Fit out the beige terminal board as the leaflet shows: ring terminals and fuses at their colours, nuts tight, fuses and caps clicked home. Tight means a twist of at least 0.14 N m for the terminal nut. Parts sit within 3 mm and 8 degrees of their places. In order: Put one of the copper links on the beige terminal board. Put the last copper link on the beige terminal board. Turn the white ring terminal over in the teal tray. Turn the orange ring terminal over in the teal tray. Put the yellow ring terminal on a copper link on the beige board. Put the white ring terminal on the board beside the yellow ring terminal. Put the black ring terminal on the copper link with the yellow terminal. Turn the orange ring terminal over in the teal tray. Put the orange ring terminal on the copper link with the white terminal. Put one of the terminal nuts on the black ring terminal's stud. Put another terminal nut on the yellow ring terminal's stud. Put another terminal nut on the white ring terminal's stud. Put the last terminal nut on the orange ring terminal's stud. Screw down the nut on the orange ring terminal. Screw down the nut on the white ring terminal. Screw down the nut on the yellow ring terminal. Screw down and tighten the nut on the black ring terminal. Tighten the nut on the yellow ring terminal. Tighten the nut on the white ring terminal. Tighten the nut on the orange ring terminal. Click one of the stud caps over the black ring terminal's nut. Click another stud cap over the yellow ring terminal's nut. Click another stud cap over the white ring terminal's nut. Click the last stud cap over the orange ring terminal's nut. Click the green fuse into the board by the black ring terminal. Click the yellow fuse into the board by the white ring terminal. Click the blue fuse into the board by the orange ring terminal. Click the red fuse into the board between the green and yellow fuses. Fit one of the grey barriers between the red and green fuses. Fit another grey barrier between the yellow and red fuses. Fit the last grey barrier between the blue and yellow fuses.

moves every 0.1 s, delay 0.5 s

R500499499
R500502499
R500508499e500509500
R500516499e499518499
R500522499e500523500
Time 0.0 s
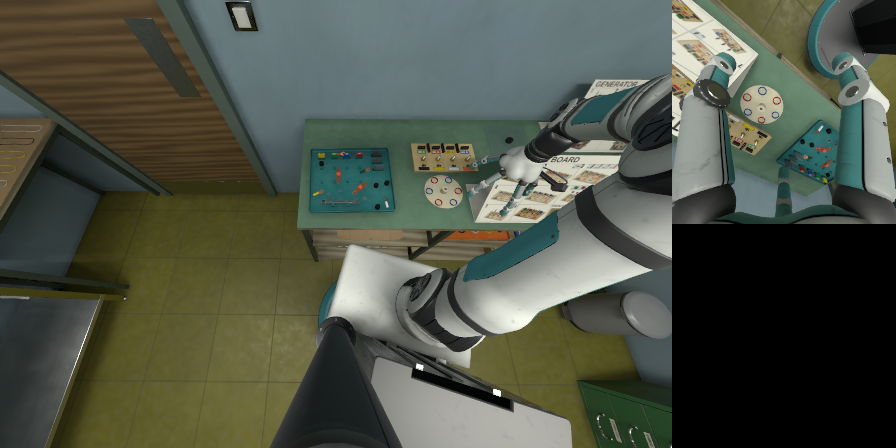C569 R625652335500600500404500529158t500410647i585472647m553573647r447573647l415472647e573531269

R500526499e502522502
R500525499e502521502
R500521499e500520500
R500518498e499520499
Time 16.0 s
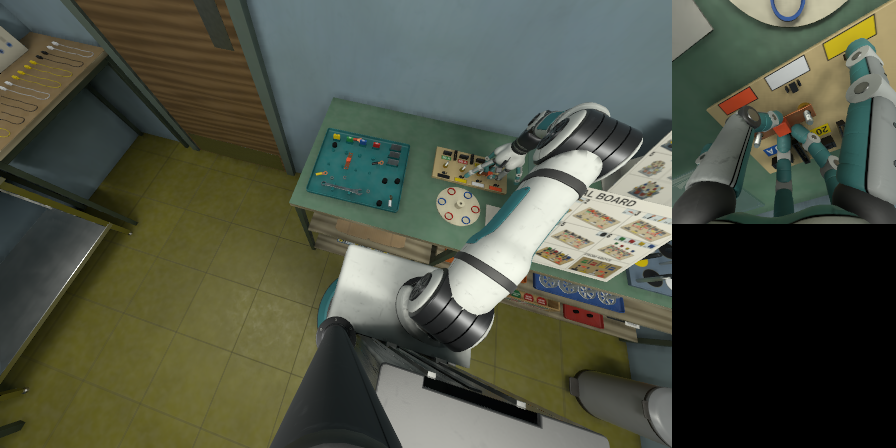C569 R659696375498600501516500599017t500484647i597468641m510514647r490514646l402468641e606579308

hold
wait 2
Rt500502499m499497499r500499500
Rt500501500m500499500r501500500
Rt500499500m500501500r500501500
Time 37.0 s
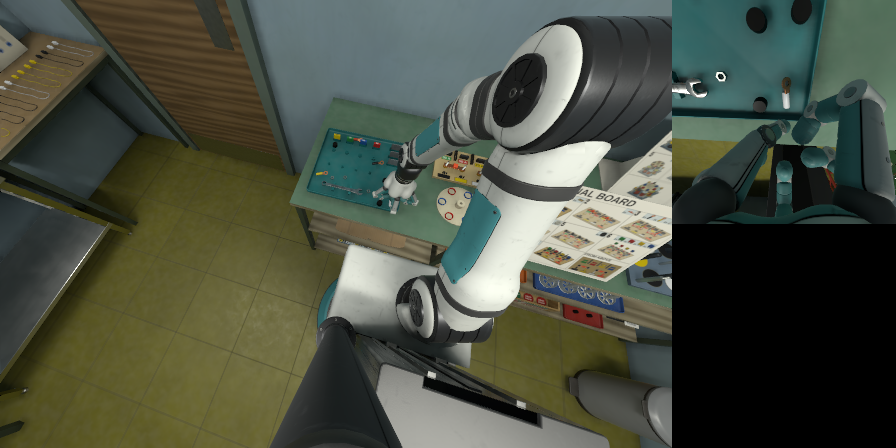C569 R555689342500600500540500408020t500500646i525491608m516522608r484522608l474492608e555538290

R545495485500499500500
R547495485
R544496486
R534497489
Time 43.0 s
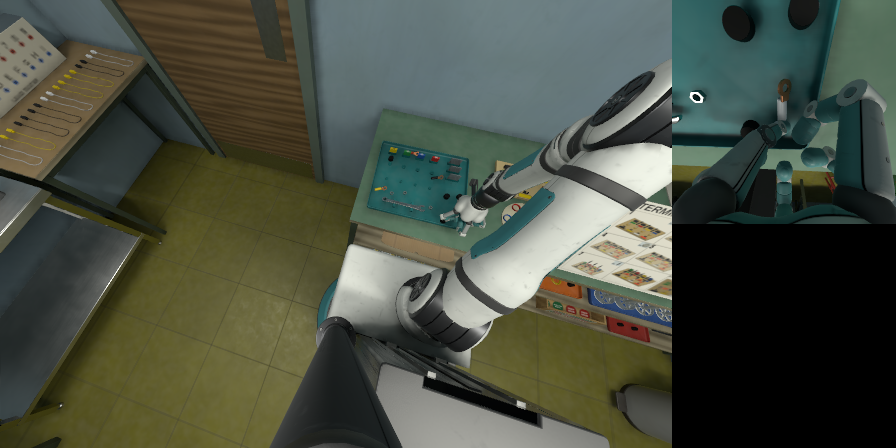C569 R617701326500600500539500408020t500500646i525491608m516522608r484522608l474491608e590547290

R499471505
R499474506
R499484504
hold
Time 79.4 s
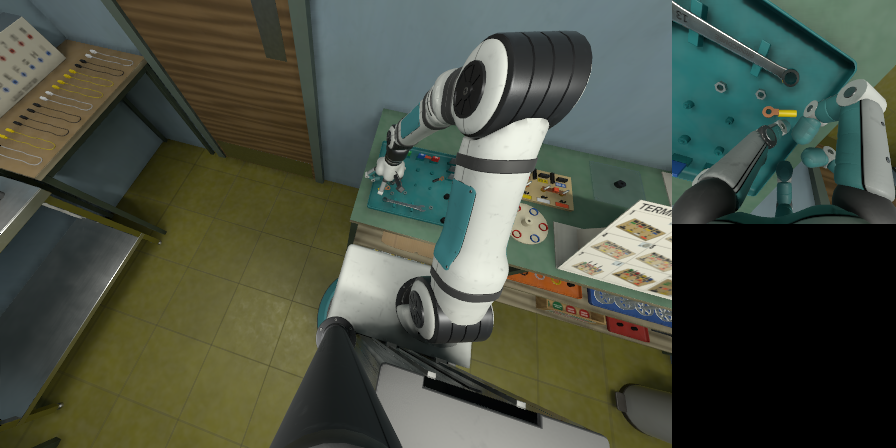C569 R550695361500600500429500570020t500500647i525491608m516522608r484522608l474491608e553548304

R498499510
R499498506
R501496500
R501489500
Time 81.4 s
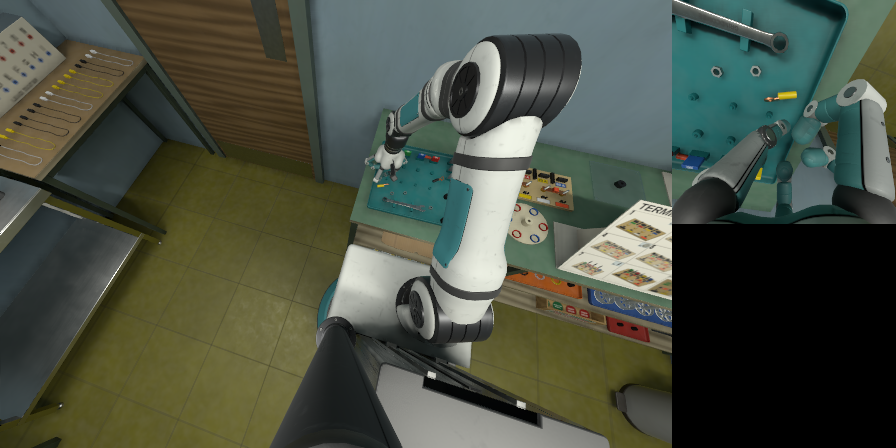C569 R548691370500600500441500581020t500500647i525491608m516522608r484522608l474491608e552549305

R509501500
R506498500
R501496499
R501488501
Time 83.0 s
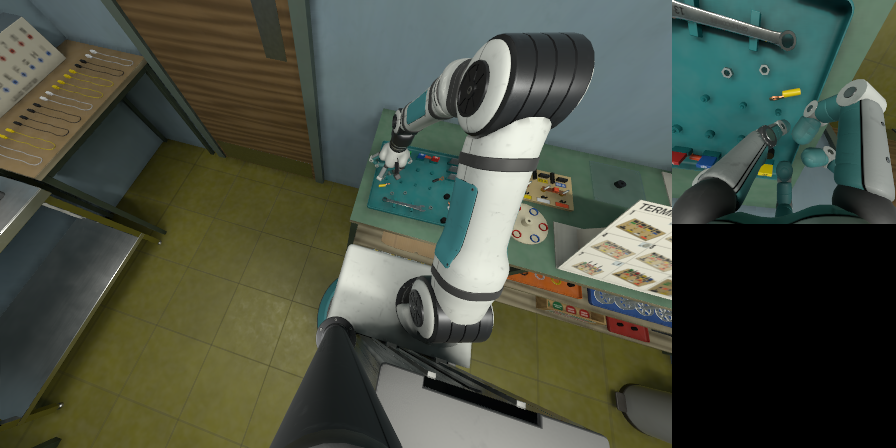C569 R553688372499600500445500583020t500500647i525491608m516522608r484522608l474491608e554549304

Rt500429501i576475519m529540533r471540533l427476521
Rt500442493i565479502m530542516r470542516l431477498
Rt500463490i540487488l458486486
Ri515495491m510513498r490513498l483495489
Ri508498493l494498495
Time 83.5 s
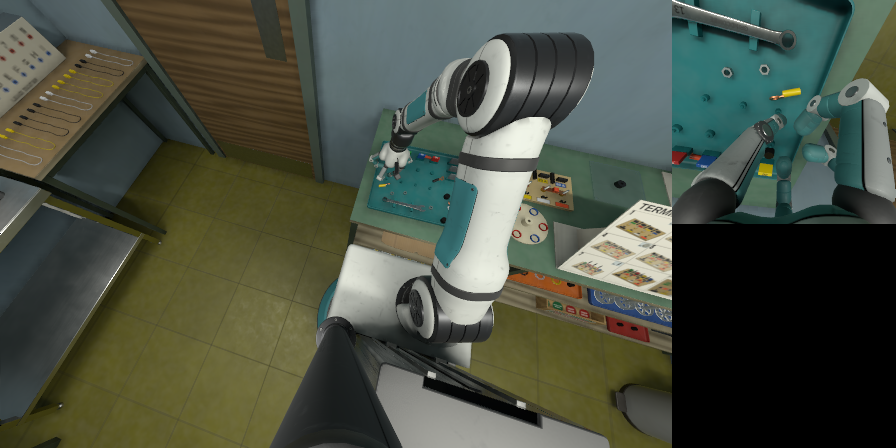C569 R553688372500600500445500583037t500484653i533489624m519526622r481525622l467489624e554549304

Ri506498495l497499497
hold
R492499500500492500500t500508500m497497500r503497500
R478498502500477500500t500512500m495494500r505494500
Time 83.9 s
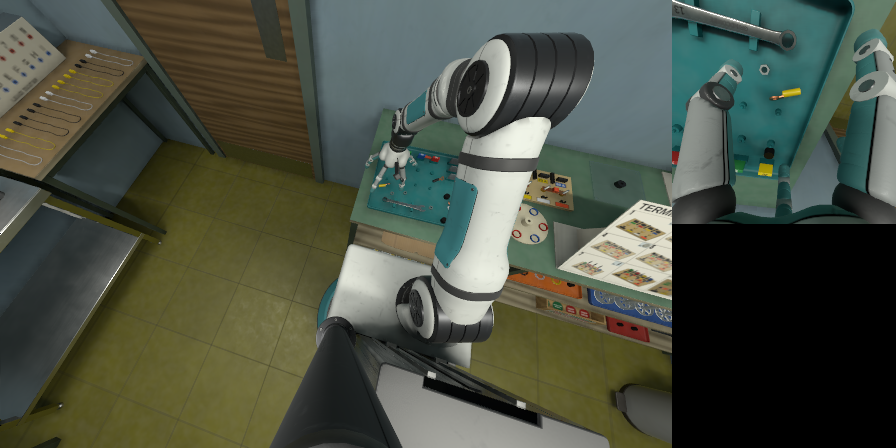C569 R553688372500600500445500584157t500414648i605466635m551570647r449570647l391464633e554549304

R464498504500463500500t500511500m494492500r506492500
R457498506501455500500t500509500m494491500r506492500
R454497506501452500500t500506500m494491500r506491500
R453497506500451500500t500505500m494491500r507491500
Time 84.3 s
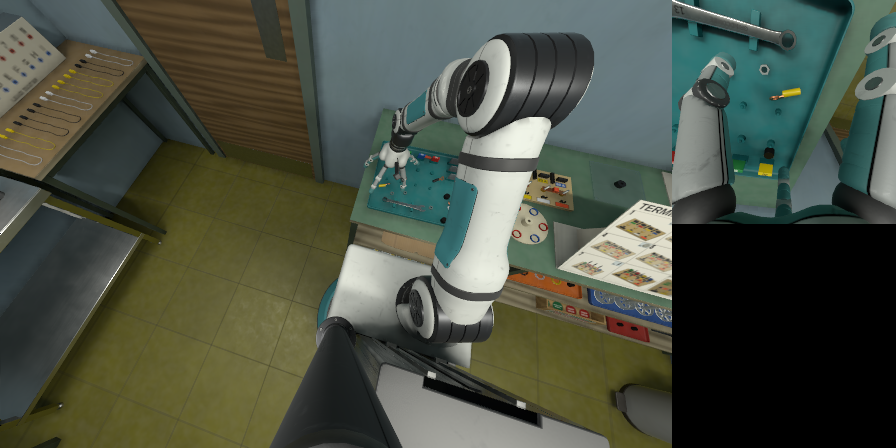C569 R553688372500600500444500583158t500410647i613463629m553573646r447572646l388463629e554549304

R453498506500451500500t500504500m494491500r507491500
R454498507500451500500t500505500m493491500r507491500
R454497506500451501500t500506500m493491500r507491500
R453497506500451501500t500507500m493491500r507491500
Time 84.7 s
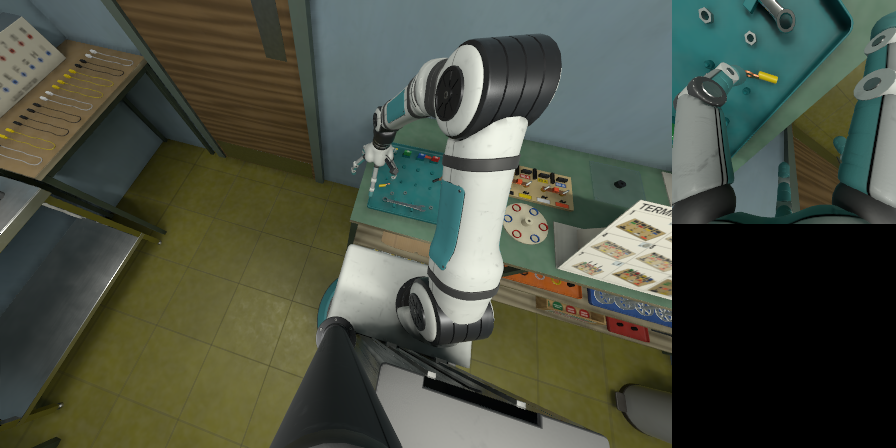C569 R537688374500600501408500540138t500425647i613463629m545563647r455563647l387463629e548550305

R453497506500451501500t500508500m493491500r507490500
R453497506500451501500t500508500m493490500r507490500
R454497506501451501500t500508500m493490500r507490499
R454497507501451501500t500508500m493490496r507490495
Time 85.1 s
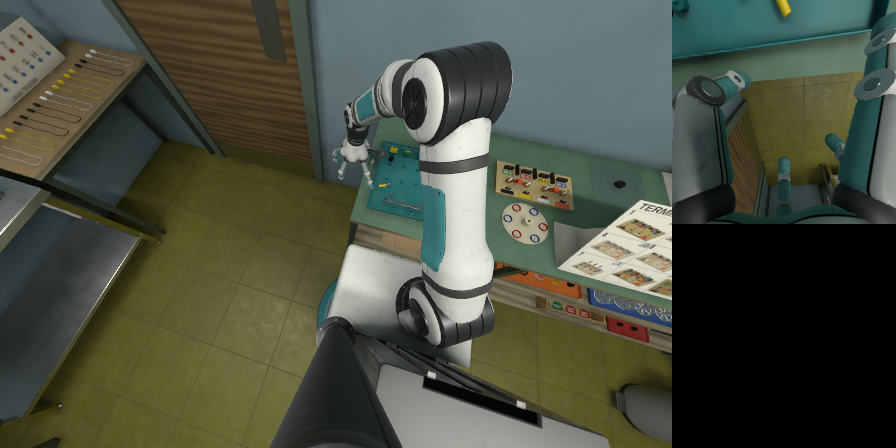C569 R517687377501600500405501467115t500431647i613463629m538552647r463552647l387463629e538553307

R458498506500456500500t500509499m493490491r507490491
R467498504500465500500t500510499m493491488r506491489
R479498502500477501500t500511498m494492490r506492491
R491498500501490501500t500511494m494492494r506492494
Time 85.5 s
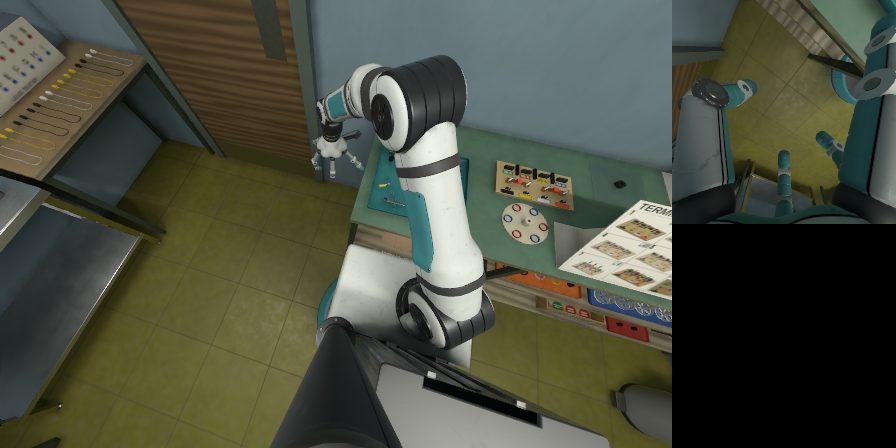C569 R496686381500600500452500412091t500440647i613463629m530541647r471540647l387463629e529558308

Rt500511491m494491497r506492497
Rt500510489m494492499r506492499
Rt500510492m497496500r503496500
Rt500510495m497496500r503496500
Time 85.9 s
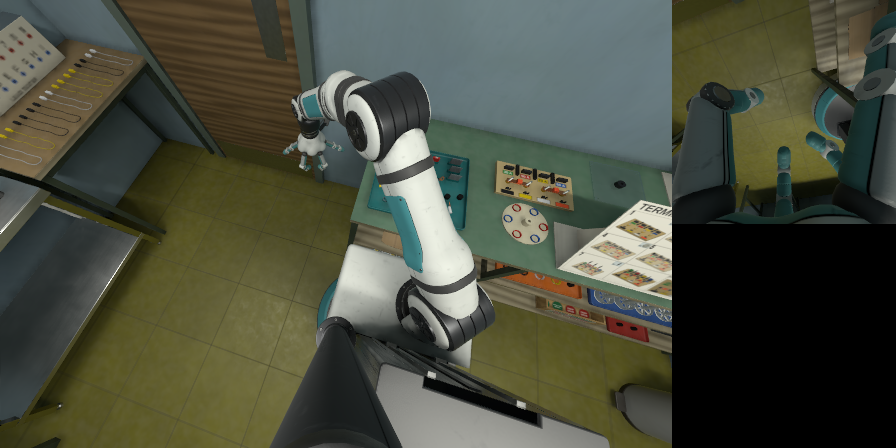C569 R480686383500600500510500400062t500452646i613463629m520528637r480528636l387463629e521565310

Rt500509498m498497500r502497500
Rt500507500 B500499500
Rt500505500 B500493500
R501498499t500501500 B500481500
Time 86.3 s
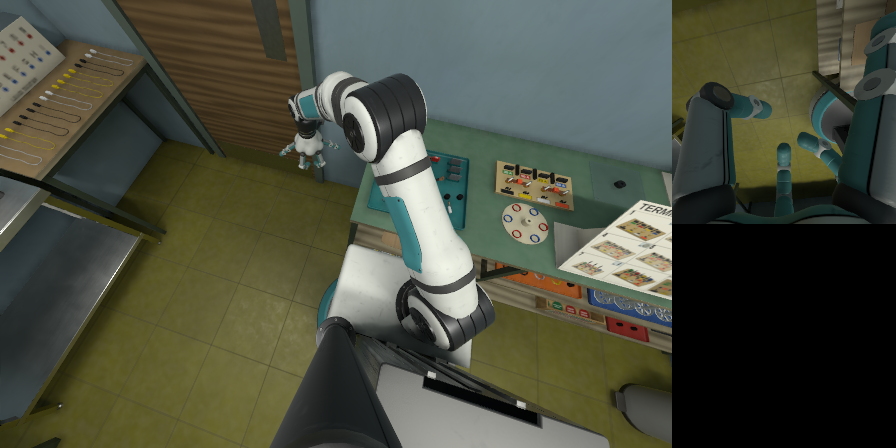C569 R478686383500600500515500401038t500466636i613463629m514519633r487519633l387463629e520565310

Rt500502499i497501502m499498499r501498499l503501502 B500468500
Rt500502500i500501500m500499500r500499500l499500500 B500457500
Rt500501500i501500500m499499500l499500500 B500448501
Rt500502499i498501502m499499499r501499499l502501502 B499442501
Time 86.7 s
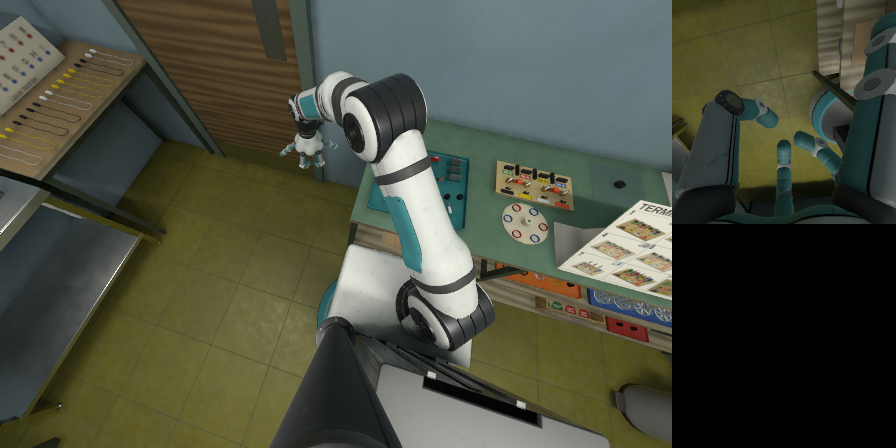C569 R478686383500600500514500401026t500477633i613463629m511516633r489516633l387463629e520565310

Rt500502500i500499500m500501500r500501500l500500501 B499438500
Ri501500499l499500499 B500436500
Rl496499496 B500436501
Ri503499497 B500440501
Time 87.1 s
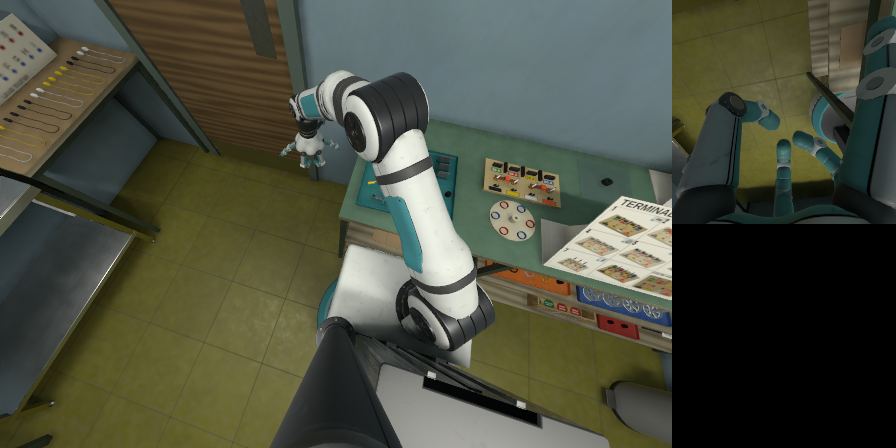C569 R479686383500600500514500401022t500479632i611464630m511515632r489514632l388464630e518565310

Rl497499497 B499446500
B499454500
B500465500
B500477500
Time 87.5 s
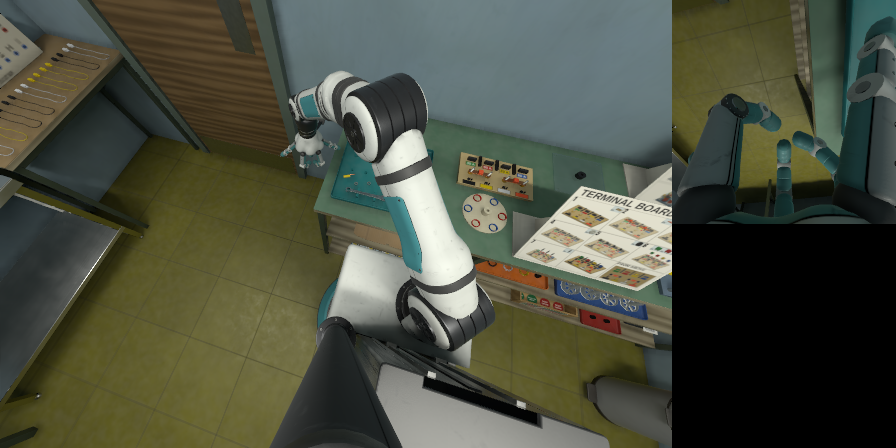C569 R478686384500600500514500401021t500481632i611464631m511515632r489515632l390464631e516565311

B500489500
hold
hold
hold
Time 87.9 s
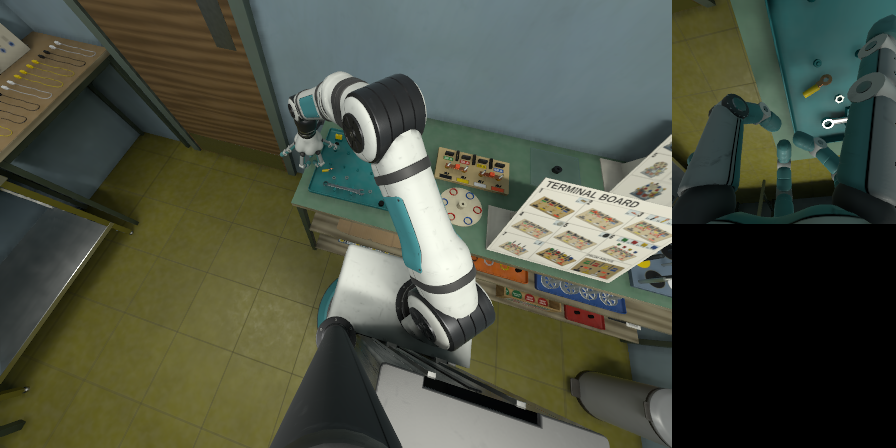C569 R478686384500600500514500401022t500481632i611464631m511515632r489515632l389464631e517565311

hold
R504507500
R504516501
R503513501500501500500
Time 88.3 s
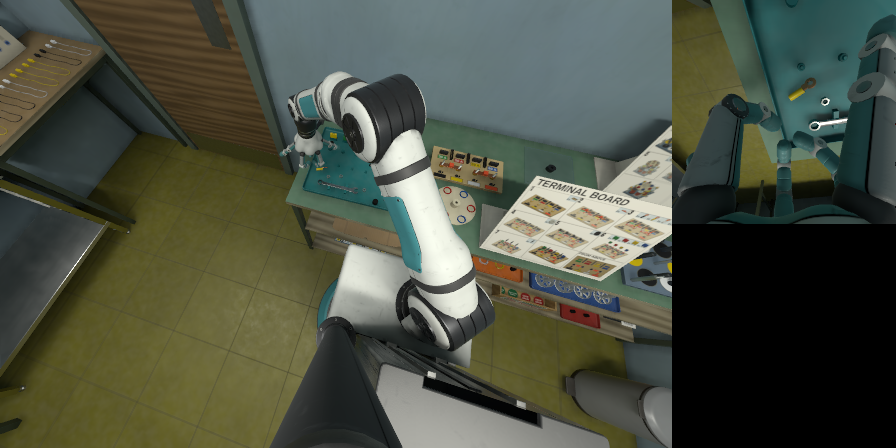C569 R478686384500600500514500401022t500481632i611464631m511515632r489515632l388464630e519565310

hold
hold
hold
hold
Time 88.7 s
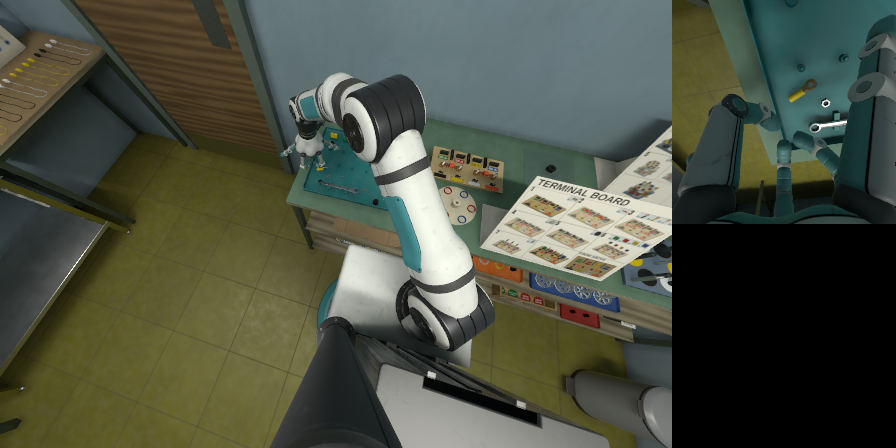C569 R479689384500600500514500401022t500481632i611464631m511515632r489515632l388464630e519566310

hold
R507507496
R514515494
R516519493500499500500
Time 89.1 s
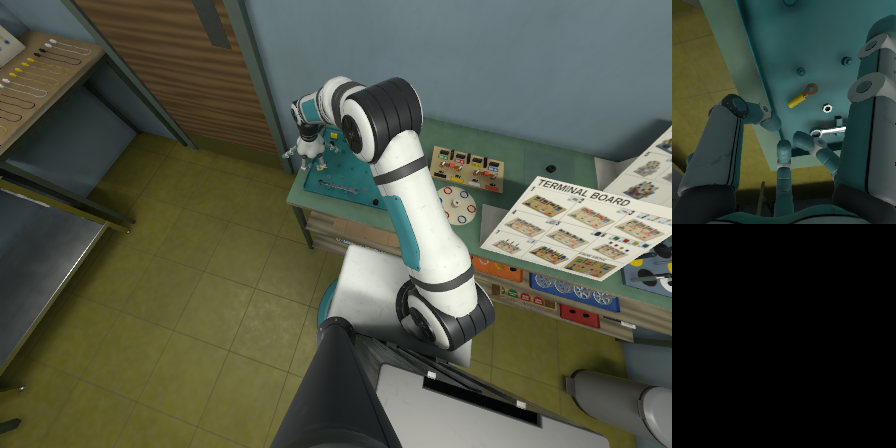C569 R479691384500600500513500401022t500481632i611464631m511515632r489515632l388464630e519568311

R514520493
R509518495
R505514497
R502507498
R501502499
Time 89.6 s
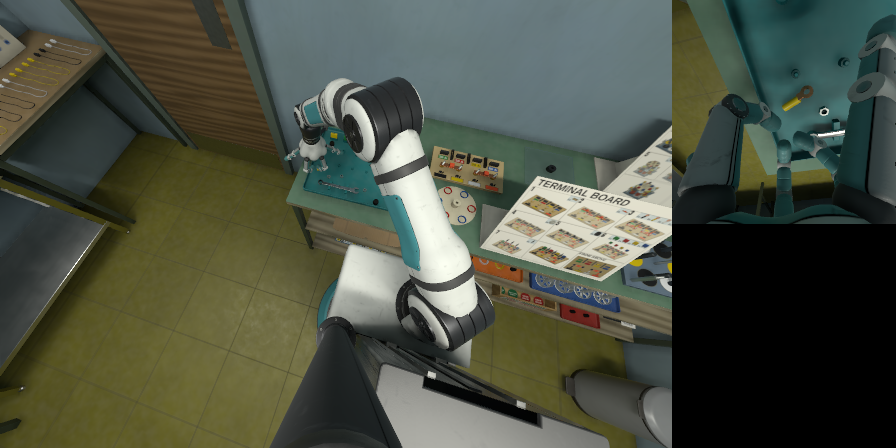C569 R482694383500600500513500401022t500481632i611464631m511515632r489515632l388464630e520568312

R500500497
R501500495t500499501
R501500494
R501500494
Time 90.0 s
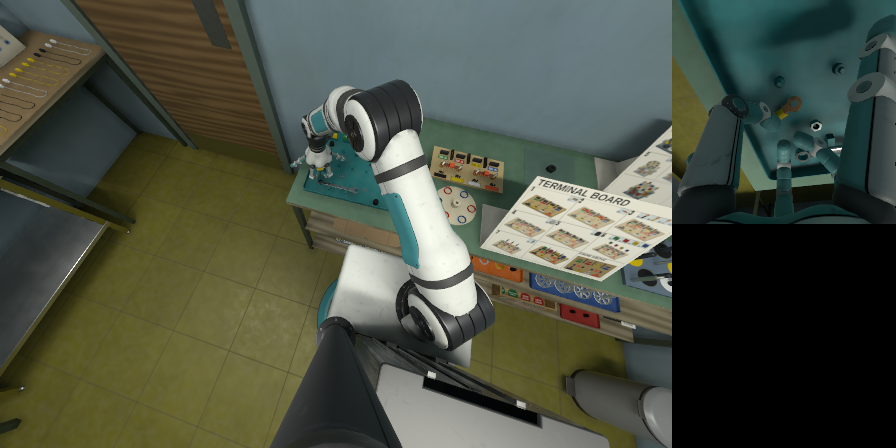C569 R486702381500600500514500401022t500481632i611464631m511515632r489515632l388464630e520571314

Rt500498502
R501499497
R501497498
R501495499t500498502
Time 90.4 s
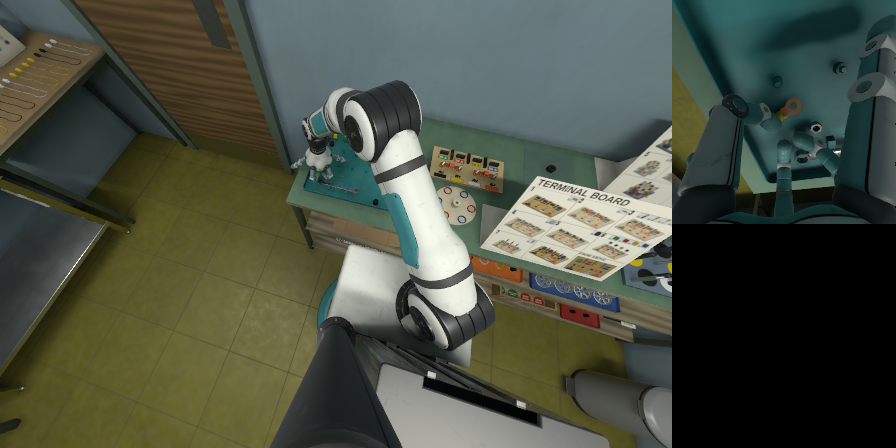C569 R486703381500600500514500401021t500482632i611464631m511515632r489515632l388464630e520570314

R500493499
R500491500500502500500t500500499
R498492504500509500500t500501499
R496495509500516500500
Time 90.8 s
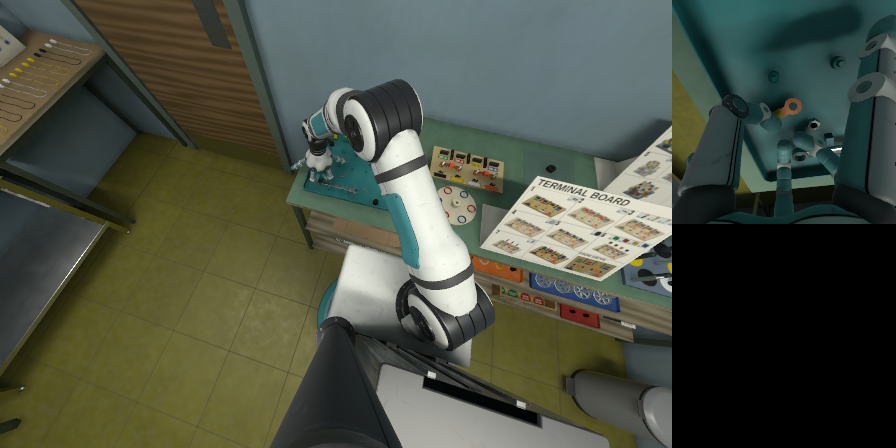C569 R486703379500600500514500401021t500482632i611464631m511515632r489515632l388464630e520570313

R495497510500517500500
R496497508500514500500
R498498504500508500500
hold
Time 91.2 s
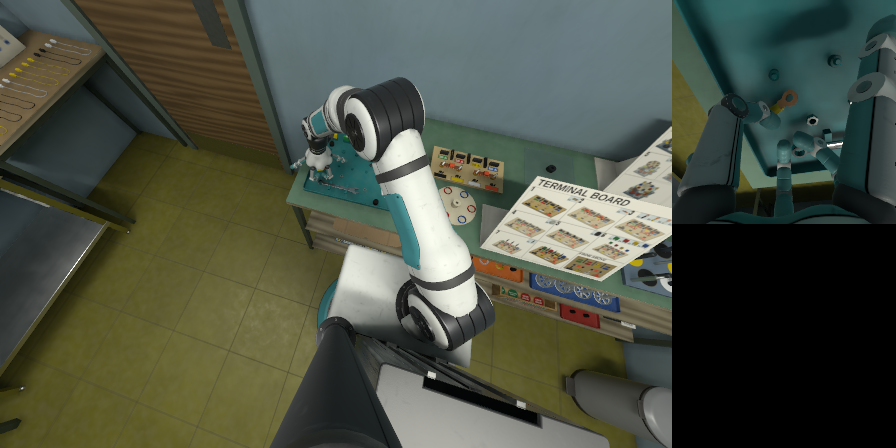C569 R486701379500600500513500401023t500480634i611464631m511515632r489515632l388464630e521568313

hold
hold
R504498495501488500500
R507499491501478500500
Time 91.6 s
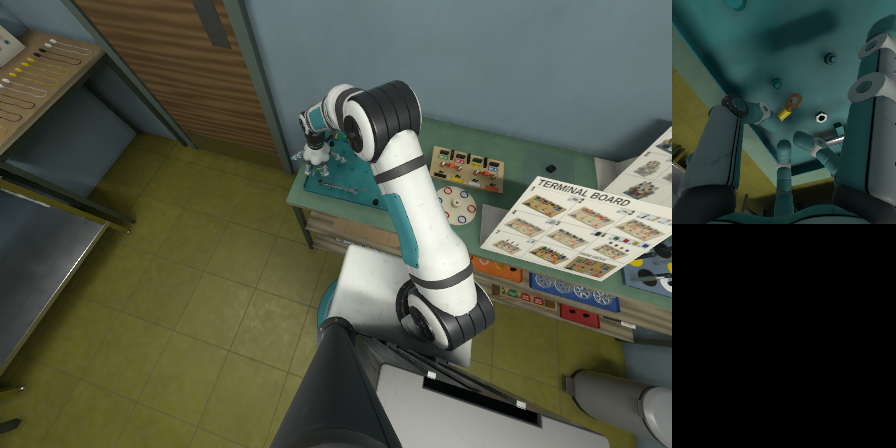C569 R484699383500600500491500400022t500481633i611464630m511515632r489515632l388464630e520571314

R506504492500482500500
R503511495500490500500
R501509498
R501504498
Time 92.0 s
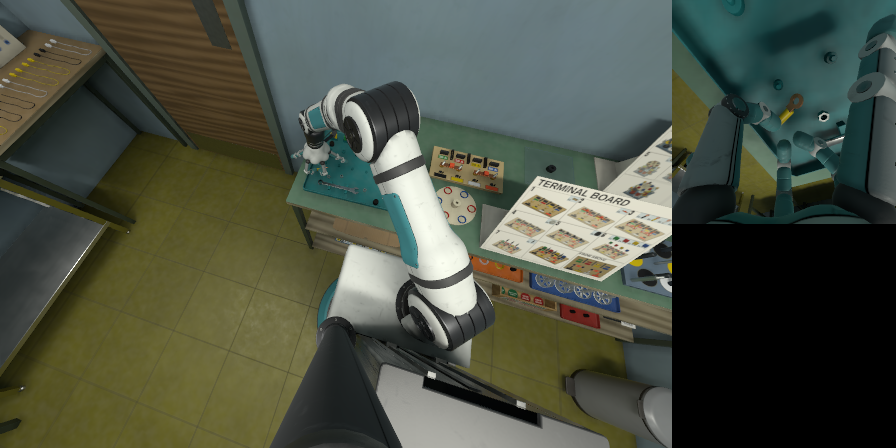C569 R484699384500600500490500400022t500481633i611464630m511515632r489515632l388464630e520571314

R501500497
R501499494
R501499494
R502500494
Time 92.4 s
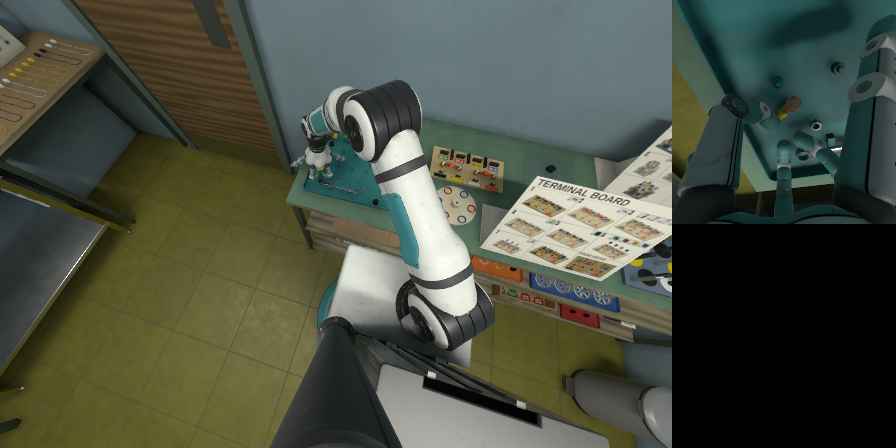C569 R486702381500600500513500401022t500481633i611464630m511515632r489515632l388464630e520570314

hold
R501499498t500499501
R500497499
R500494499
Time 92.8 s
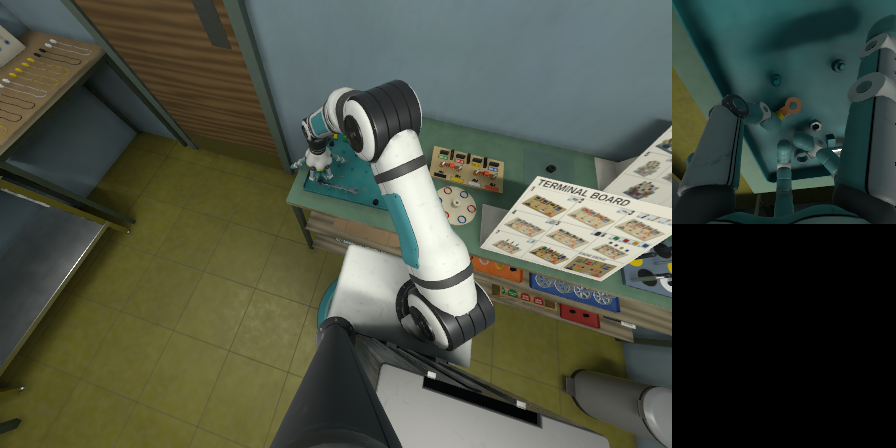C569 R486703380500600501513500401022t500481632i611464630m511515632r489515632l388464630e520570314

R501492499
R500491500500501500500
R497493504500509500500
R494495509500516500500
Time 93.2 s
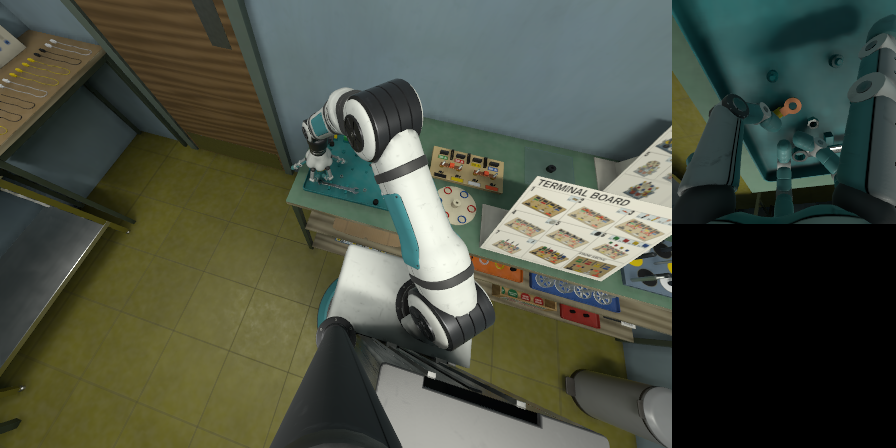C569 R486703379500600500513500401022t500481632i611464630m511515632r489515632l388464630e520569313

R494497510500517500500
R495497507500514500500
R498498503500508500500
hold
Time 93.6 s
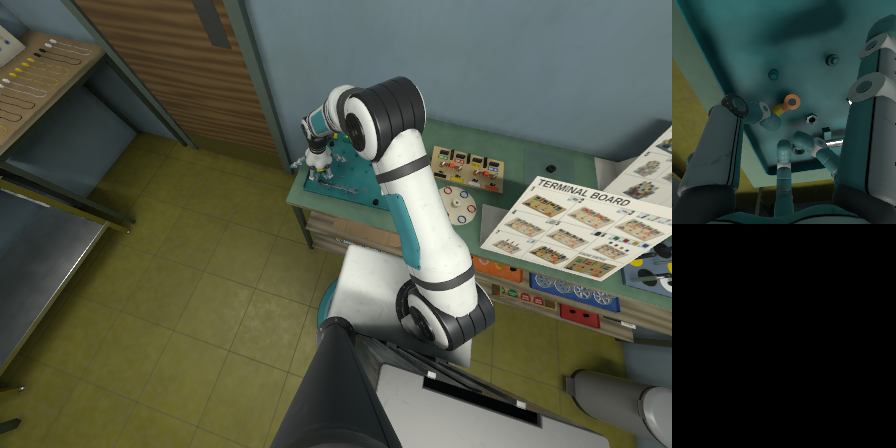C569 R486700380500600500511500401022t500481633i611464630m511515632r489515632l388464630e521568312

hold
hold
R504505499
R507512499500501501500
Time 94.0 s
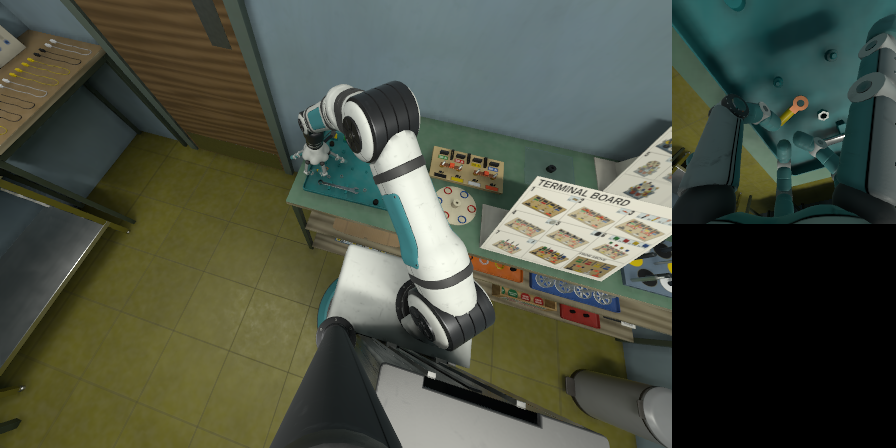C569 R483699383500600500488500401022t500481633i611464630m511515632r489515632l388464630e520571313

R506513498
R503509498
R501504498
hold
hold
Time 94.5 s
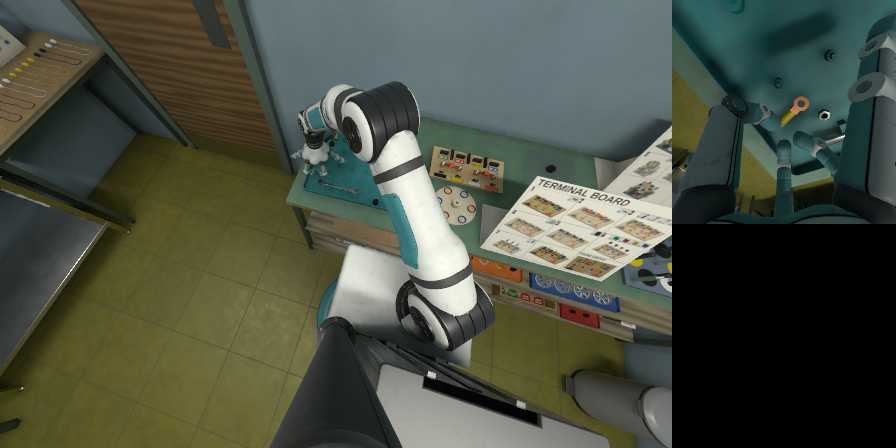C569 R484700384500600500488500401022t500481633i611464630m511515632r489515632l388464630e520571314

Rt500502499i501500499m499499500r501499500l499499499
Rt500505499m497496500r503496500
Rt500505500
Rt500505500m497496500r503496500l499500499
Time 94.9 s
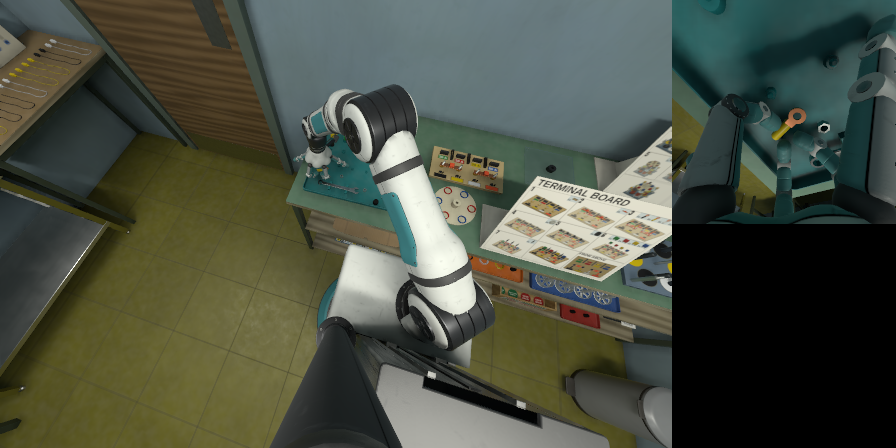C569 R485705383500600500487500401022t500481633i611464630m511515632r489515632l388464630e520573315

Rt500505500m497496500r503496500
Rt500505500m497496500r503496500
Rt500499500m497496500r500499500
Rt500501499m499498498r501498498l499500499
Rt500502498i499500500m499498497r501498497l501500501
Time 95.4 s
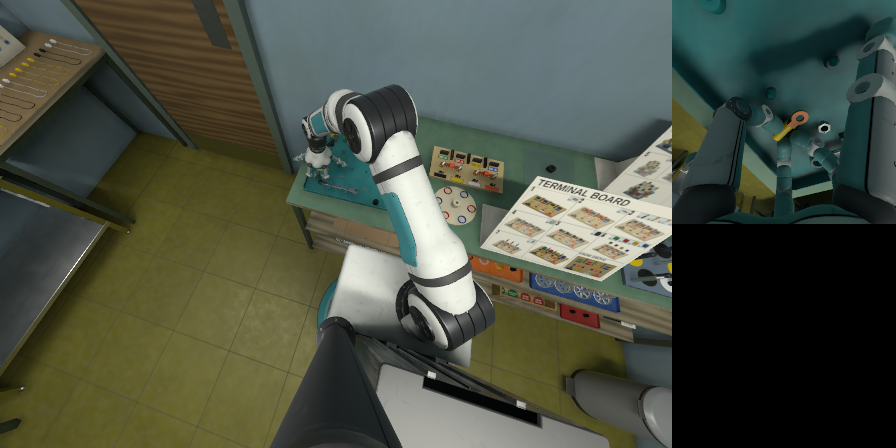C569 R485704383500600500487500401014t500485633i610464631m509512633r491512633l388463630e520573315

Rt500504498i498500501r502498498l502501502
Ri498501502l503501502
Rr502497498l503501502
Rt500502499i501500499
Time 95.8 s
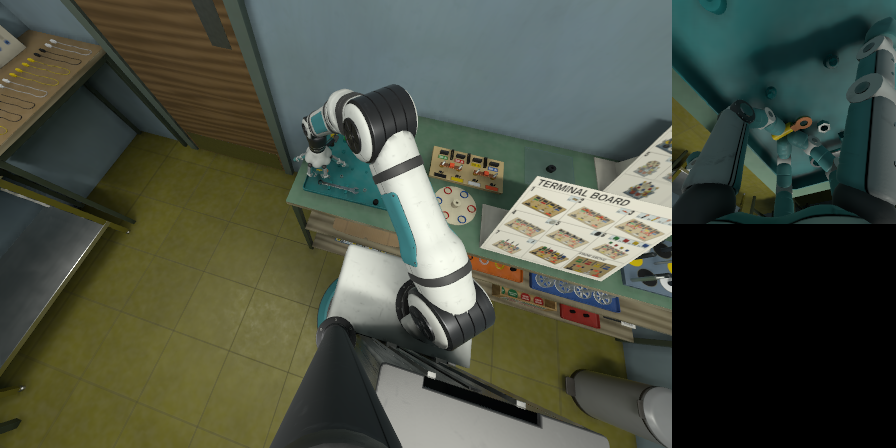C569 R485704383500600500487500401009t500487633i610464632m507510634r492510634l389464631e520573315

R501498499l505501504
R501492499
R500484499i498500501
R500477499i497501502l502501501
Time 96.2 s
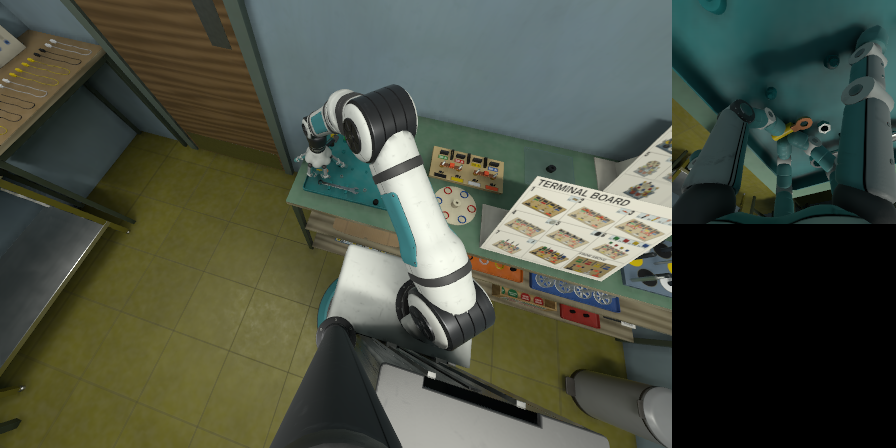C569 R485704383500600500487500401009t500488633i606466635m507511633r493511633l392465634e520573315

R501475499i496501503
R501483499
R501493499
hold
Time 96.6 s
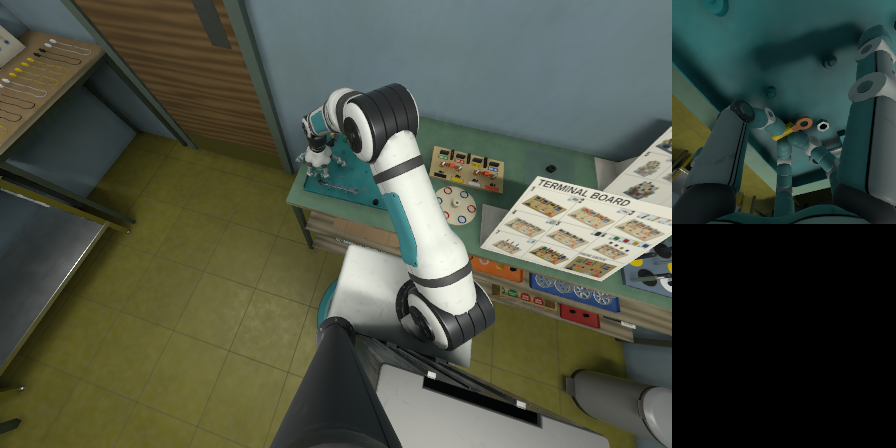C569 R485702383500600500487500401009t500488633i606466635m507511633r493511633l396466637e520573315

hold
R516496498501515499500
R533492497501531499500
R544488497500541499500
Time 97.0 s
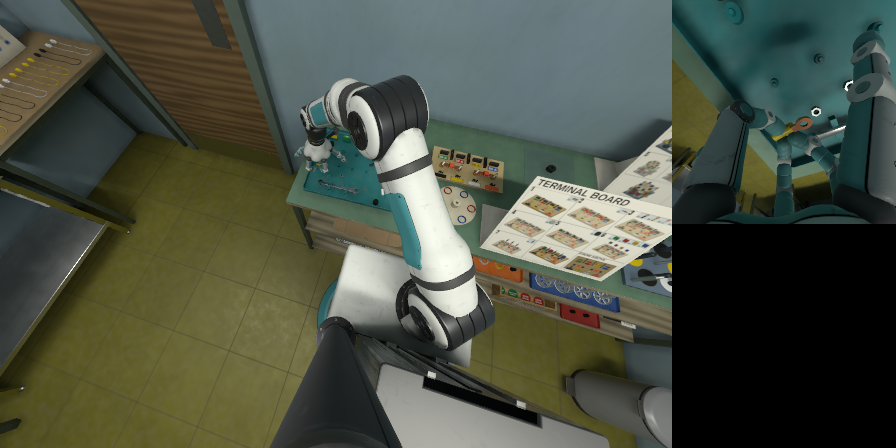C569 R485695384499600500487500401009t500488633i603467638m507511633r493511633l398467638e522568313

R549487497500546499500
R550489497501549499500
R551491497501549499500
R551493497501549498500
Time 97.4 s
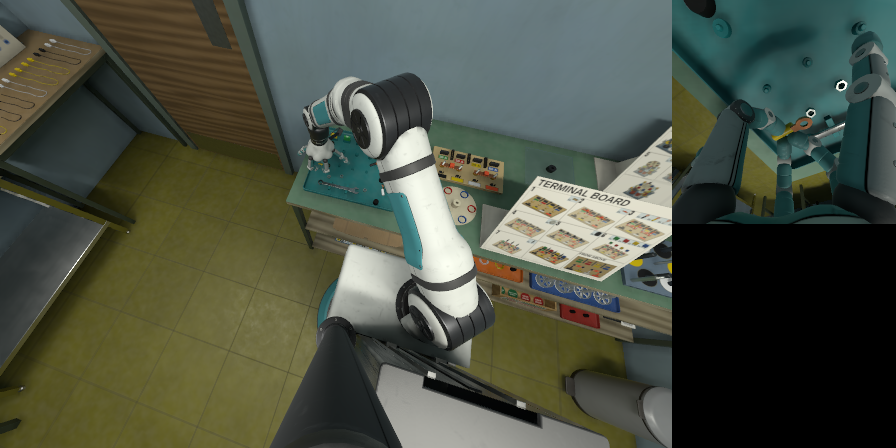C569 R490694383501600501472501404009t500488633i602467638m507511633r493511633l398467637e523566312

R551495497501549498500t500503498m499498499l501500501
R550497497501549499500
R551499497502548499500
R551499497502548498500
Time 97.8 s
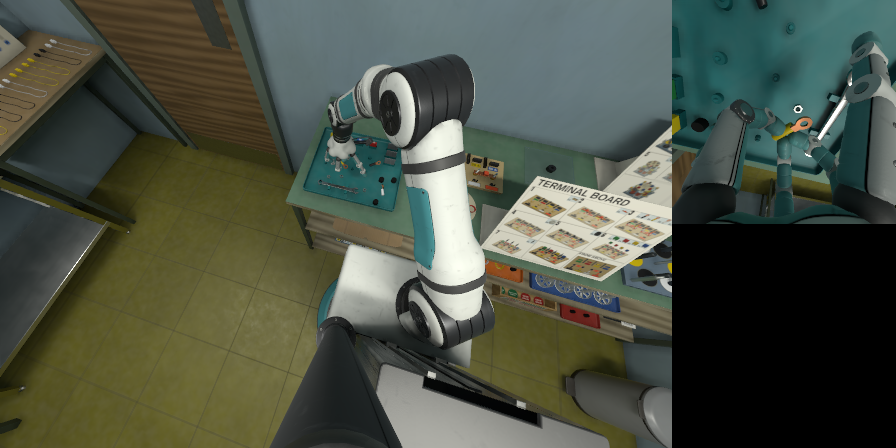C569 R510690382502600501417502444009t500488633i602467638m507511633r493511633l398467637e532559310

R550499496502549498500
R550499497503549499500
R551499497503549499500
R551499497503549499500
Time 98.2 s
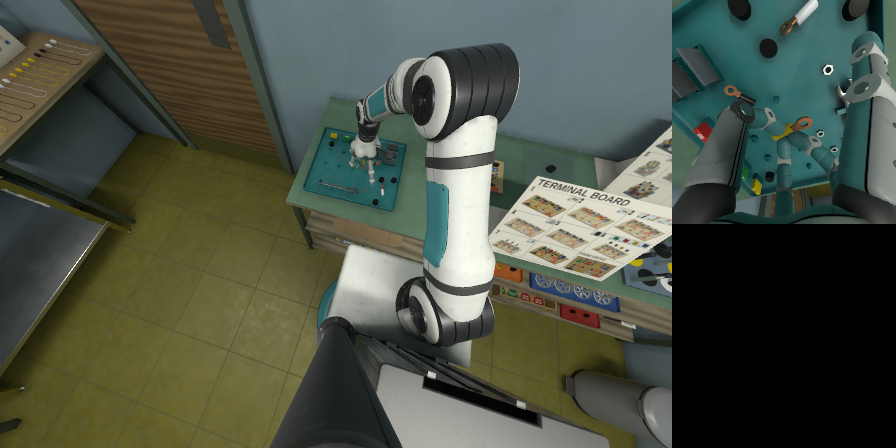C569 R532688382503600500401503514009t500488633i602467638m507511633r493511633l398467638e542555309

R550499497503549499500
R550499497503549499500
R551499497504548499500
R551499497504548498500
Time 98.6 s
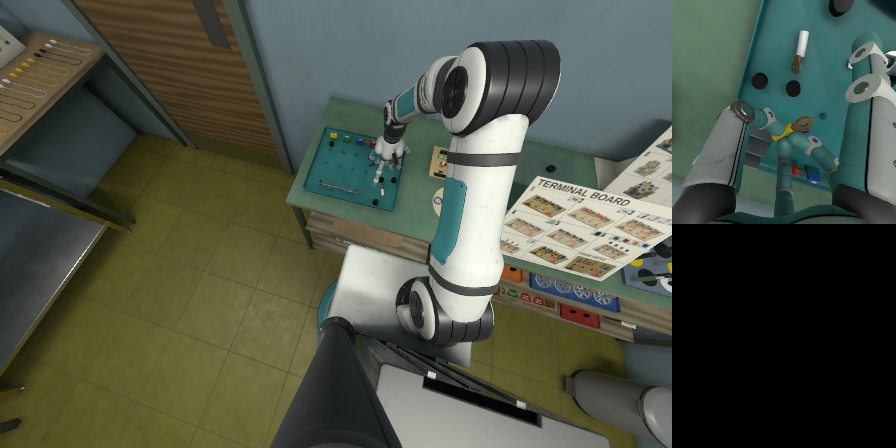C569 R554688380505600501436503577009t500488633i602467638m507511633r493511633l399467638e552553309

R550499497504549498500
R550500497505549499500
R551501496505549499500
R551503496505549499500
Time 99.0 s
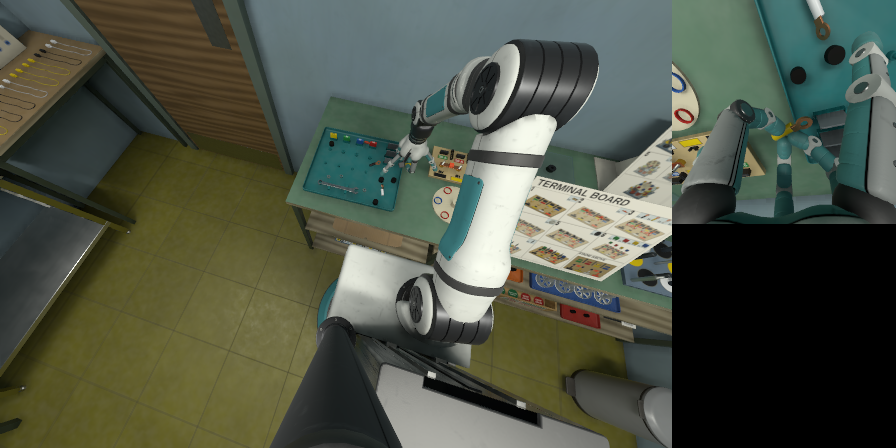C569 R575688380507600501504499600009t500488633i602467638m507511633r493511633l399467638e561553308

R550505497505548499500
R550506498506548499500
R549507497506547499500
R541506497505540499500
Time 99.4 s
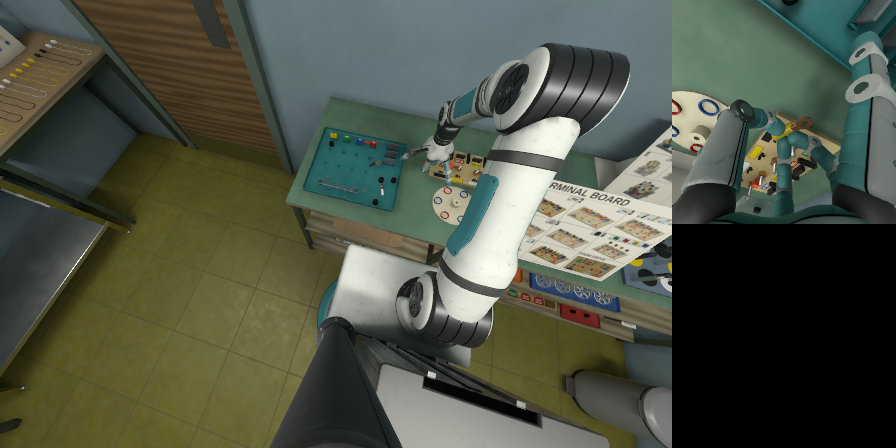C569 R597689379509600501570493572009t500488633i602467638m507511633r493511633l399467638e571554308

R531505497504530499500
R516502498502516499500
R505499499
R500499499
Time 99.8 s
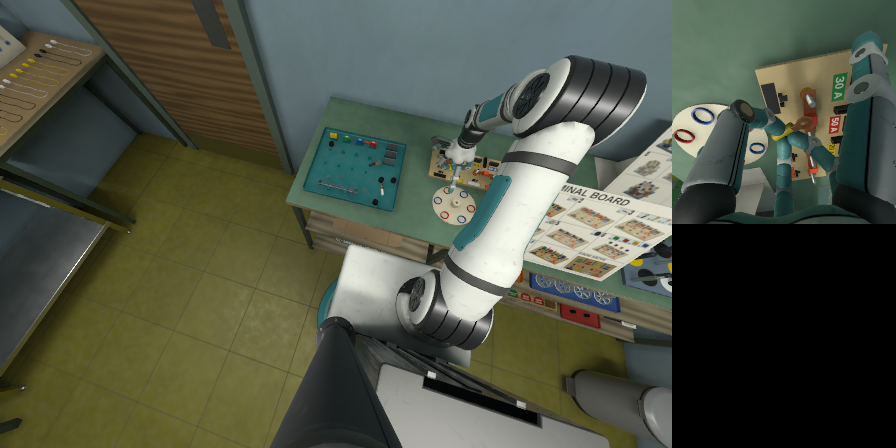C569 R619691378511599502599489507009t500488633i602467638m507511633r493511633l399467638e581558308

hold
hold
hold
R499499499
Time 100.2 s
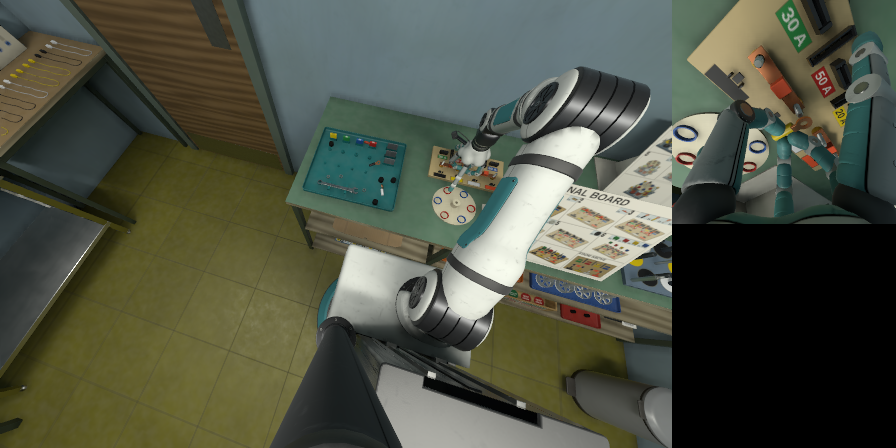C569 R630693377512599502595489470009t500488633i602467638m507511633r493511633l399467638e587562309

hold
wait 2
R499502499501501500500
R498505500502501500500
R499506499
